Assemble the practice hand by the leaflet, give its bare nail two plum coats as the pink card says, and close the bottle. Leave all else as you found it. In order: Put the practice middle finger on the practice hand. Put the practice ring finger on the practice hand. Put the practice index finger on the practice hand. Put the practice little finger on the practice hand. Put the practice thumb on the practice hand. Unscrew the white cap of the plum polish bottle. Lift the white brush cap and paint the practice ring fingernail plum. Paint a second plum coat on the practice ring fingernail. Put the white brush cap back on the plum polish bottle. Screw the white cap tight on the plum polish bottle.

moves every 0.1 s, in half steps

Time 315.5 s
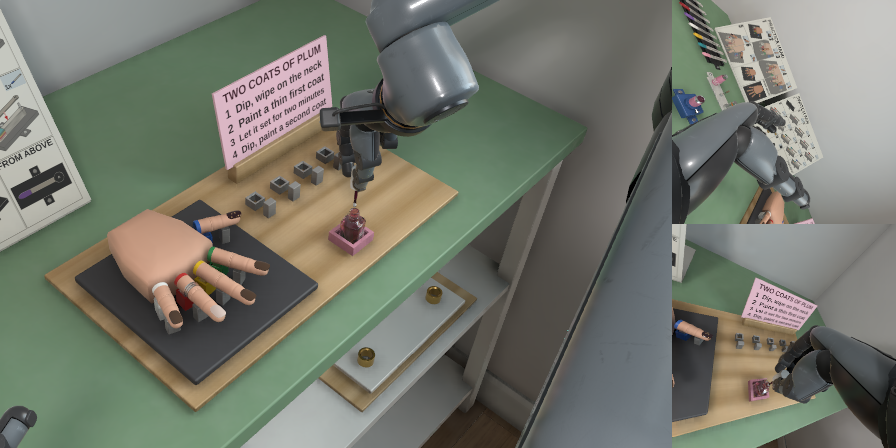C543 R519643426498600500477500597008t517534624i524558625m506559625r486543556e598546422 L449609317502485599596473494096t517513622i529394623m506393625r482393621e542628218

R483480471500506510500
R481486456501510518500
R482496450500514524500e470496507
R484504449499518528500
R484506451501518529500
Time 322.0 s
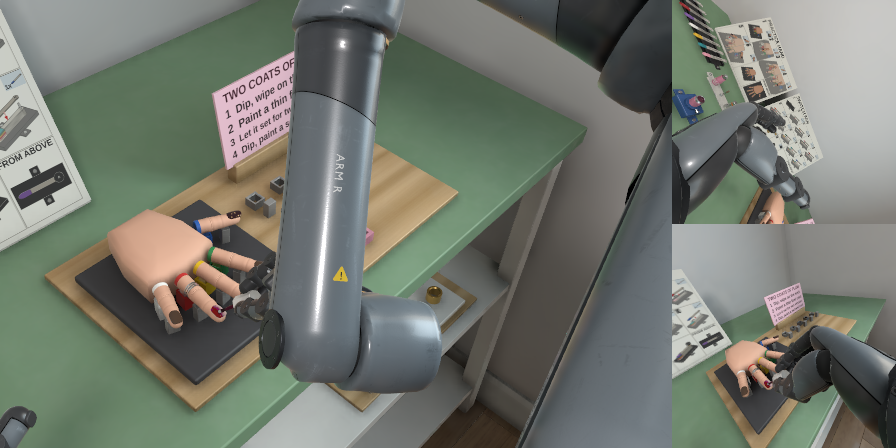C543 R493651382432570521528499596008t517534624i524558625m506559625r486543556e517556403 L449609317502485599596473494096t517513622i529394623m506393625r482393621e542628218

R503500494
R502498498
R500494500
R502490500
R511488498
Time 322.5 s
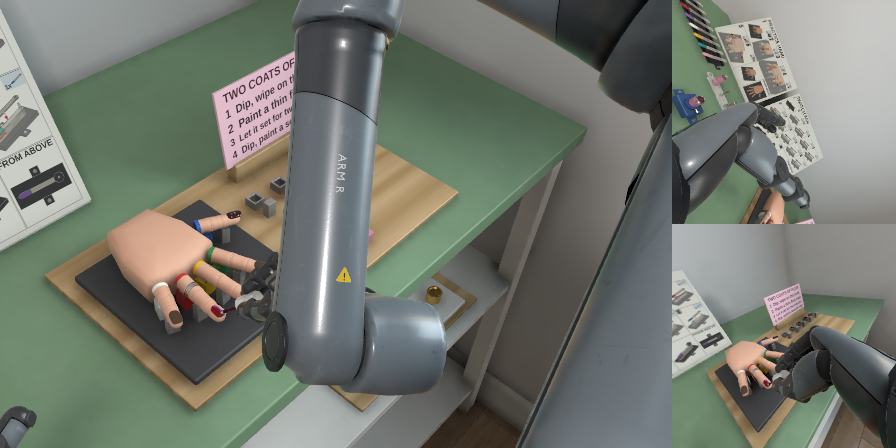C543 R493650381432570521528499596008t517534624i524558625m506559625r486543556e517555402 L449609317502485599596473494096t517513622i529394623m506393625r482393621e542628218

R517490497
R521492497
R520494499
R512496500
hold
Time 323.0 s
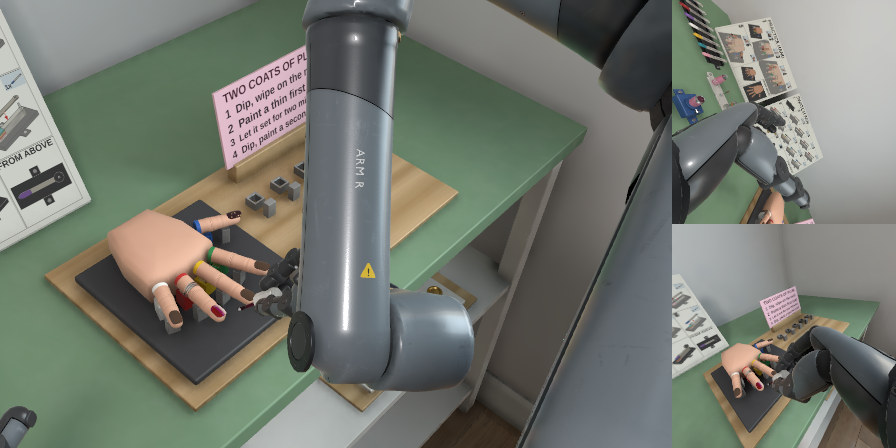C543 R498648381432570521528499596008t517534624i524558625m506559625r486543556e518555403 L449609317502485599596473494096t517513622i529394623m506393625r482393621e542628218

hold
hold
hold
hold
hold
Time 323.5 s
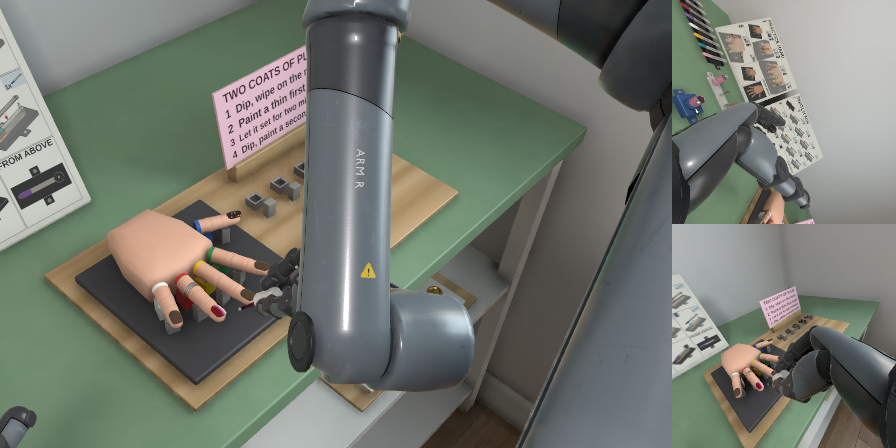C543 R498648381432570521528499596008t517534624i524558625m506559625r486543556e518555403 L449609317502485599596473494096t517513622i529394623m506393625r482393621e542628218

hold
hold
R493502503
R487506508
R482506513500498498500
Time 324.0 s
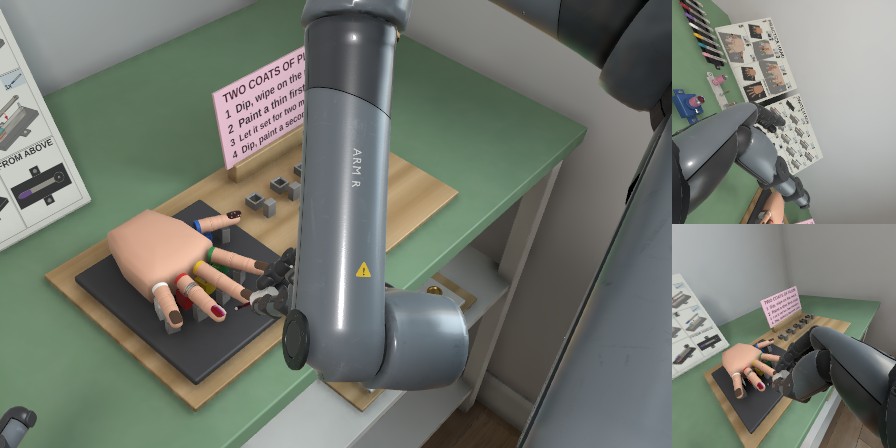C543 R496649381432570521528499596008t517534624i524558625m506559625r486543556e518555403 L449609317502485599596473494096t517513622i529394623m506393625r482393621e542628218

R479506515
R480506513
R484506510
R491506505
R496508499
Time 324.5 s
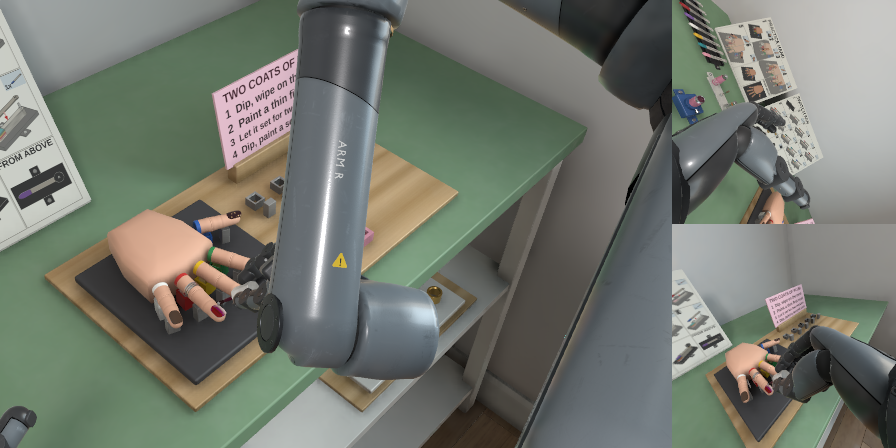C543 R492650384432571520527498596008t517534624i524558625m506559625r486543556e519554404 L449609317502485599596473494096t517513622i529394623m506393625r482393621e542628218

hold
R500502498
hold
hold
R503500496
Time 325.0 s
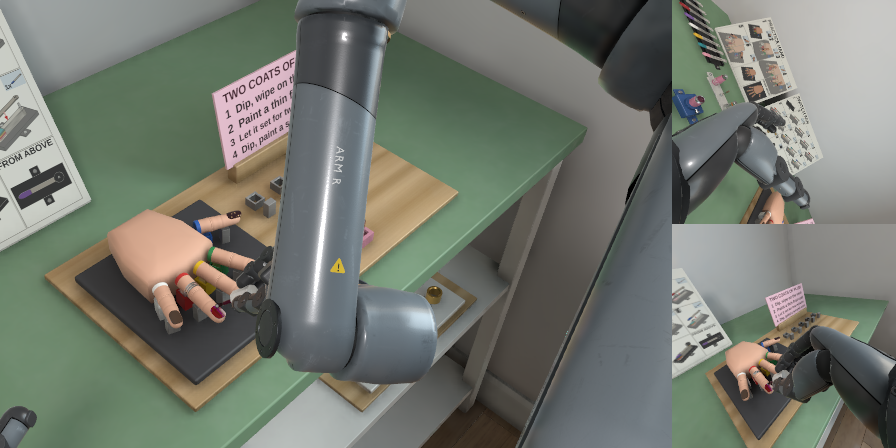C543 R492651384432571520527498596008t517534624i524558625m506559625r486543556e518555403 L449609317502485599596473494096t517513622i529394623m506393625r482393621e542628218

R507500495
R507500493
R507500493
R507500493
R505500493
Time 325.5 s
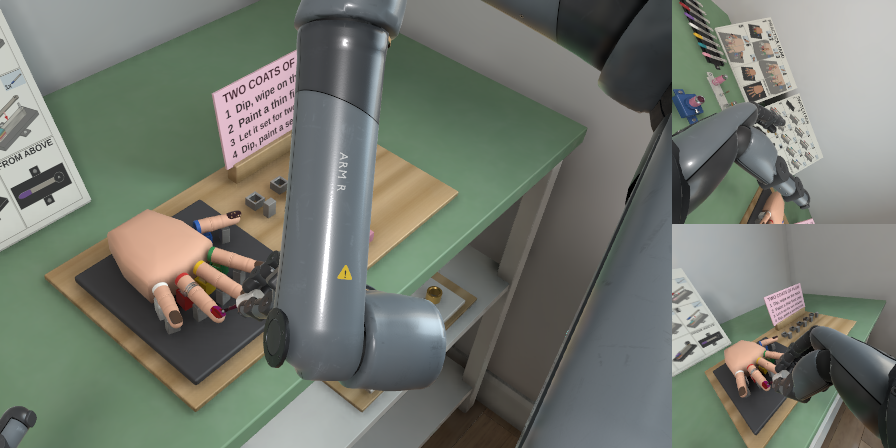C543 R493651383432571520527498596008t517534624i524558625m506559625r486543556e517556403 L449609317502485599596473494096t517513622i529394623m506393625r482393621e542628218

hold
R502498498
R504494501
R502490502
R495494505
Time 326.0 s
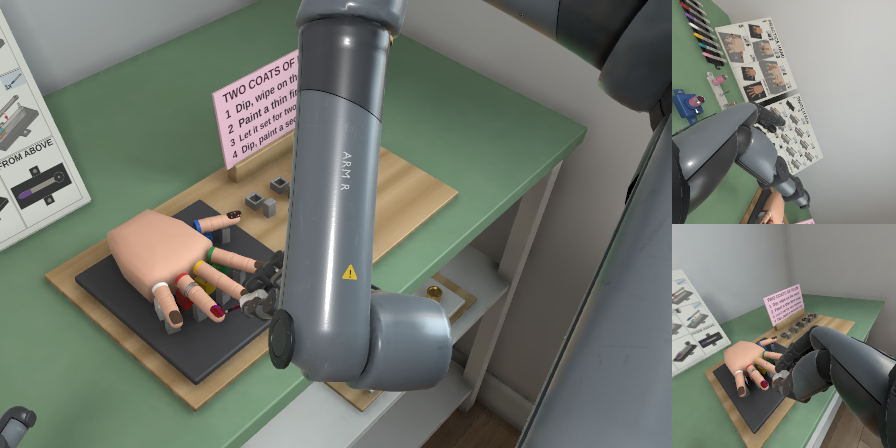C543 R494650382432571520527498596008t517534624i524558625m506559625r486543556e518555403 L449609317502485599596473494096t517513622i529394623m506393625r482393621e542628218

R488500508
R486500510
R487500508
R493504505
R498506502
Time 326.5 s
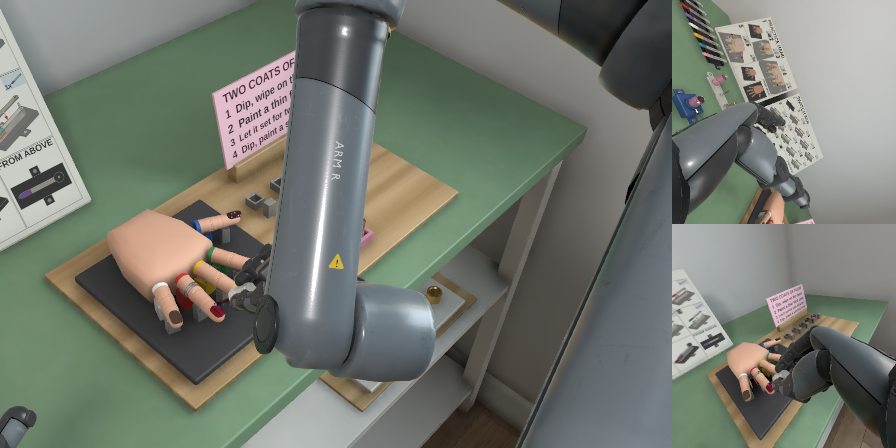C543 R491650384432571520527498596008t517534624i524558625m506559625r486543556e518554403 L449609317502485599596473494096t517513622i529394623m506393625r482393621e542628218

R500504500
R500502500
R502502498
hold
R503500496
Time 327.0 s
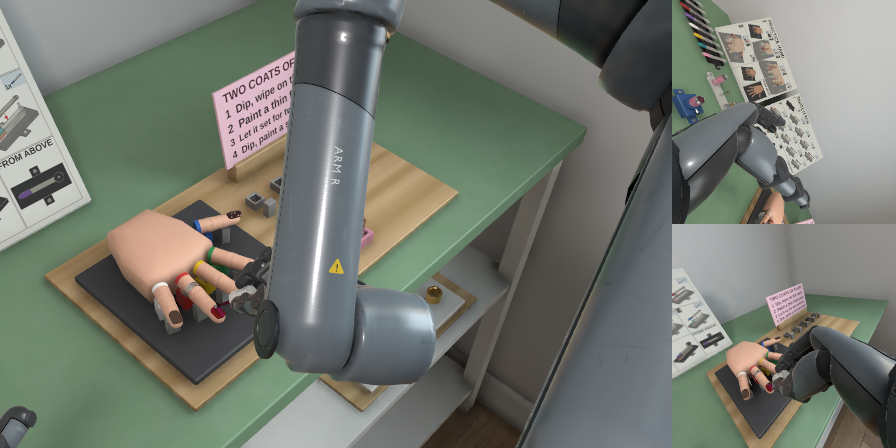C543 R491651384432571520527498596008t517534624i524558625m506559625r486543556e518555403 L449609317502485599596473494096t517513622i529394623m506393625r482393621e542628218

R505500495
R507500493
R507500493
R507500493
R507500493
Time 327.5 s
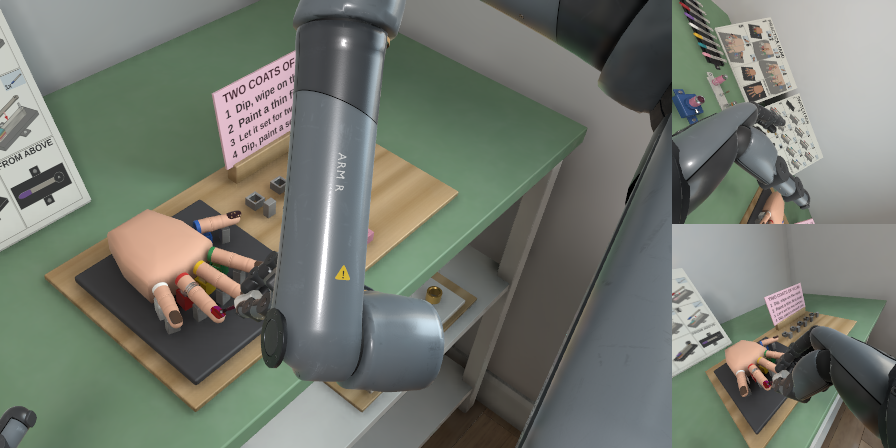C543 R493651382432571520527499596008t517534624i524558625m506559625r486543556e517556403 L449609317502485599596473494096t517513622i529394623m506393625r482393621e542628218

R505500495
hold
R502494500
R502490500
R509488497
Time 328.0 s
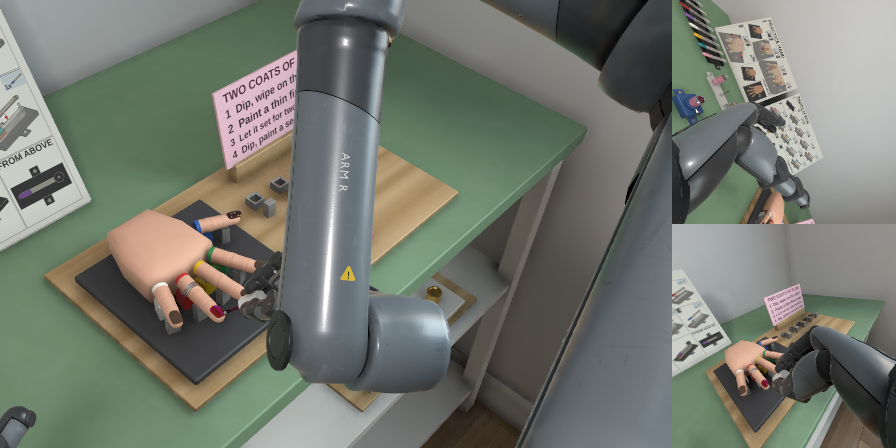C543 R494650381432571520527498596008t517534624i524558625m506559625r486543556e517555403 L449609317502485599596473494096t517513622i529394623m506393625r482393621e542628218

R517490497
R519492497
R517494497
R511496498
hold
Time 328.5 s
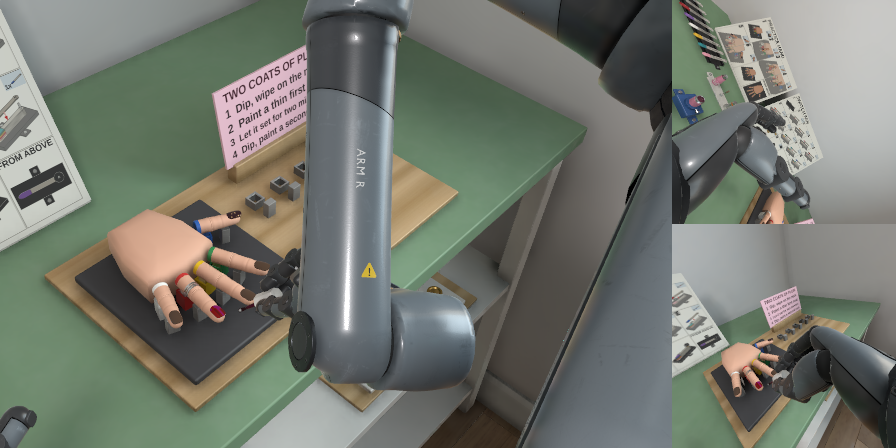C543 R498648381432571520527498596008t517534624i524558625m506559625r486543556e518555403 L449609317502485599596473494096t517513622i529394623m506393625r482393621e542628218

hold
Rt503515495
hold
hold
hold
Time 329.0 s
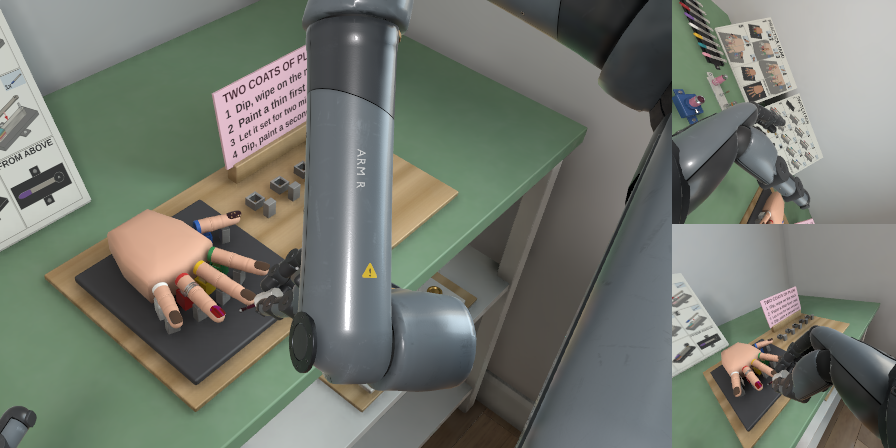C543 R498648380432571520527498596008t518534624i524558625m506559625r486543556e518555403 L449609317502485599596473494096t517513622i529394623m506393625r482393621e542628218

hold
hold
hold
hold
hold
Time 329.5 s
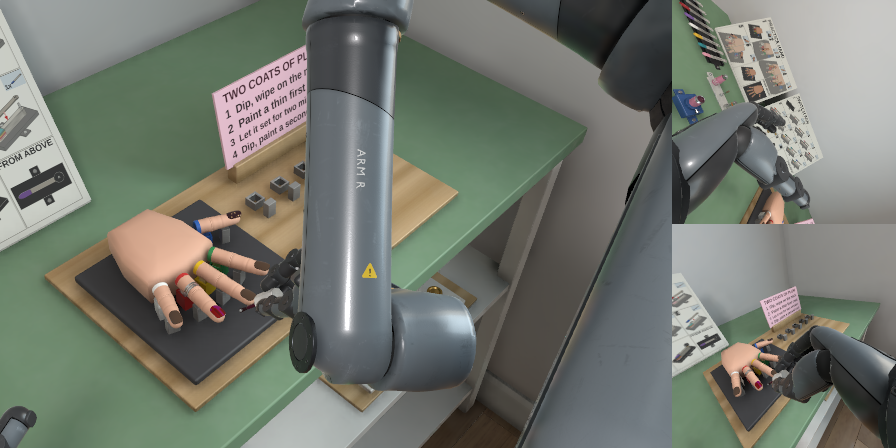C543 R498648380432571520527498596008t518534624i524558625m506559625r486543556e518555403 L449609317502485599596473494096t517513622i529394623m506393625r482393621e542628218

hold
hold
hold
hold
hold
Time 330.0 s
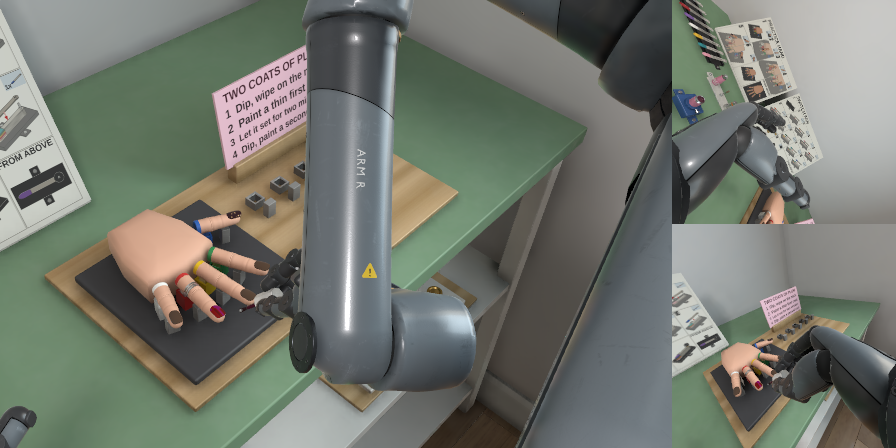C543 R498648380432571520527498596008t518534624i524558625m506559625r486543556e518555403 L449609317502485599596473494096t517513622i529394623m506393625r482393621e542628218

hold
hold
hold
hold
hold
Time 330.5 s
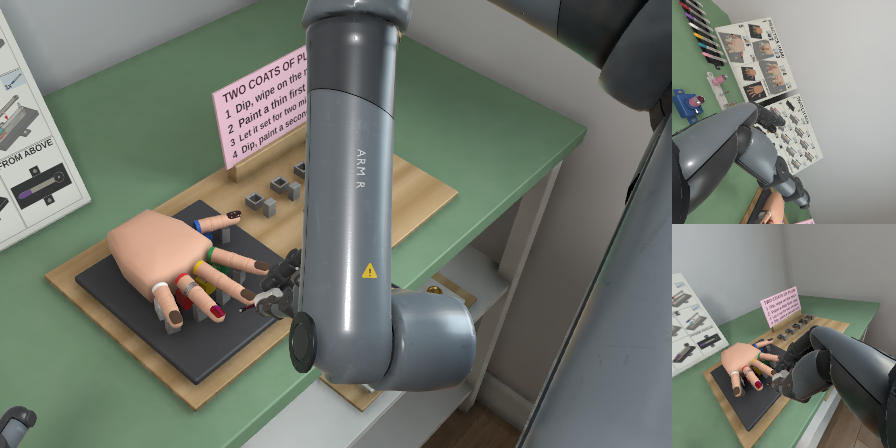C543 R498648380432571520527498596008t518534624i524558625m506559625r486543556e518555403 L449609317502485599596473494096t517513622i529394623m506393625r482393621e542628218

hold
Rt501515495m500494498
hold
hold
hold
